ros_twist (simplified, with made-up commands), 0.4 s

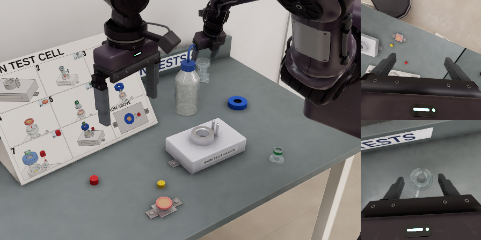R 705 -342 96, 30 -11 -95, -35 -94 0, 77. L 326 431 414, 0 0 -100, 0 100 0, 110. Base. Camera -165 915 844, 51 -66 -56, -78 -63 3

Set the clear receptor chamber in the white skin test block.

right_twist: {linear: {x: 0.002, y: 0.001, z: -0.036}, angular: {x: 0.00, y: 0.00, z: 0.00}}
right_gripper: {position: 0.077}
left_twist: {linear: {x: 0.001, y: 0.000, z: 0.000}, angular: {x: 0.00, y: 0.00, z: 0.00}}
left_gripper: {position: 0.110}
cmd_vel: {linear: {x: 0.000, y: 0.000}, angular: {z: 0.000}}
